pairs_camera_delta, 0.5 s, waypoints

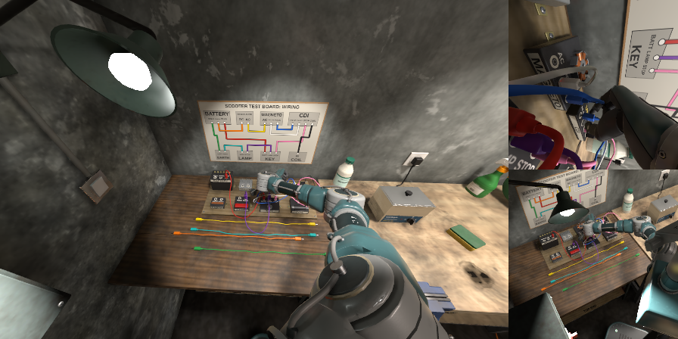R 173 77 899, 74 45 50, -5 -70 71, 6, tips 14 32 124, 15 62 126, 7 45 62, -10 43 56, -22 42 51. Base. Camera 718, 0 -75 -66

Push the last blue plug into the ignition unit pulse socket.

position x=-1 y=-1 z=+1 rotation rx=+0.0 ry=+0.0 rz=-0.1 grip=-5 thumb thumb_x=+1 thumb_y=+4 thumb_z=+0 index index_x=+1 index_y=-4 index_z=+0 middle middle_x=+0 middle_y=-1 middle_z=+11 ring ring_x=+0 ring_y=-3 ring_z=+10 little little_x=+1 little_y=-3 little_z=+9 | base forward=+0 left=+0 turn_left=+0.0
